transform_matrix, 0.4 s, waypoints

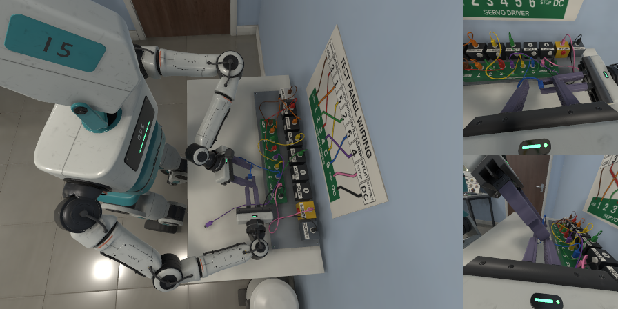R 482 -1 117, -22 96 -17, 97 22 0, 15. L 480 11 138, 71 4 -70, 22 -96 17, 65. Base. Camera 446 -267 1069, -5 35 -93, 99 16 1
right matrix: -0.039 0.975 -0.219 0.482 0.166 0.223 0.961 -0.001 0.985 0.001 -0.171 0.117; gripper: 0.015
left matrix: 0.664 0.221 0.714 0.480 0.275 -0.961 0.041 0.011 0.695 0.169 -0.699 0.138; gripper: 0.065
base: 0.000 0.000 0.000

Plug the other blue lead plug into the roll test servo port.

right matrix: -0.039 0.975 -0.220 0.482 0.166 0.223 0.961 -0.001 0.985 0.001 -0.171 0.117; gripper: 0.000
left matrix: 0.664 0.220 0.714 0.479 0.275 -0.961 0.040 0.011 0.695 0.170 -0.699 0.138; gripper: 0.000
